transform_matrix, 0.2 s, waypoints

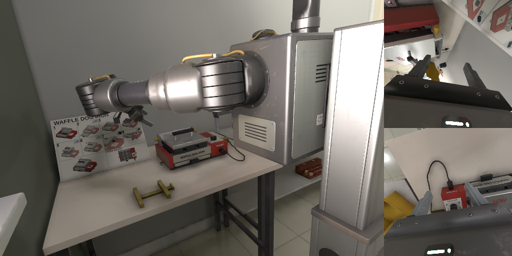R 450 -48 165, 0 0 -100, 6 100 0, 80. L 716 236 225, 31 -72 -62, 87 -6 50, 80. Base. Camera -311 540 452, 85 -45 -27, -49 -87 -9
right matrix: -0.998 0.064 0.005 0.450 0.064 0.998 -0.003 -0.048 -0.005 -0.003 -1.000 0.165; gripper: 0.080
left matrix: 0.394 0.866 0.310 0.716 0.690 -0.055 -0.722 0.236 -0.608 0.498 -0.619 0.225; gripper: 0.080
base: 0.000 0.000 0.000

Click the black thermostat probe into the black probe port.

right matrix: -0.998 0.064 0.000 0.449 0.064 0.998 0.003 -0.048 0.000 0.003 -1.000 0.170
left matrix: 0.402 0.861 0.311 0.716 0.685 -0.058 -0.727 0.236 -0.608 0.505 -0.613 0.225
